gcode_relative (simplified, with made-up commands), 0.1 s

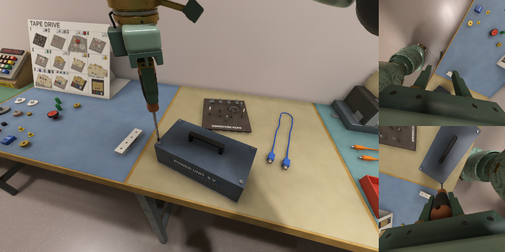R 488 77 1081, 0 0 -100, -95 -31 0, 33. L 440 362 1123, -1 -1 -100, 100 0 -1, 50. Base. Head 0 43. Camera 206 0 1251, 73 0 -68, 0 -100 0

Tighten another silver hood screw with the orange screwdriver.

T1 G91 G1 X0.4 Y0.1 Z0.1 A-0.1 B-0.1 C11.5 S0.0
